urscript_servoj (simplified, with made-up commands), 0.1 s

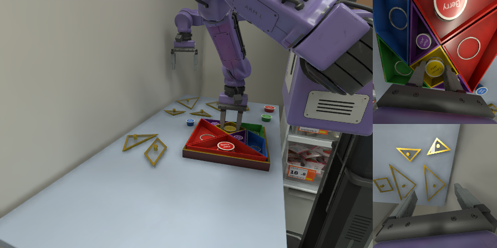R joints 128 42 48 82 90 97 -107, 570 -291 201, 0 0 -100, 96 27 0, 94. L joints 125 0 57 122 -57 -55 34, 286 -29 42, 0 0 -100, 100 9 0, 45. Torso joints 725. Base. Camera 192 675 355, 32 -86 -40, -93 -36 1
right: servoj([2.2402, 0.7286, 0.8335, 1.4389, 1.5716, 1.6915, -1.8697])
right: rq_move(0)
left: servoj([2.1736, 0.0004, 0.9914, 2.1310, -0.9882, -0.9556, 0.5926])
left: rq_move(132)
set_torso([0.725])
set_base([0.000, 0.000, 0.0000])

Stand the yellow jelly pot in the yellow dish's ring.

right: servoj([2.2378, 0.7291, 0.8336, 1.4395, 1.5716, 1.6888, -1.8681])
left: servoj([2.1530, 0.0019, 0.9911, 2.1258, -1.0075, -0.9641, 0.6047])
left: rq_move(113)
set_torso([0.727])
set_base([0.000, 0.000, -0.0002])
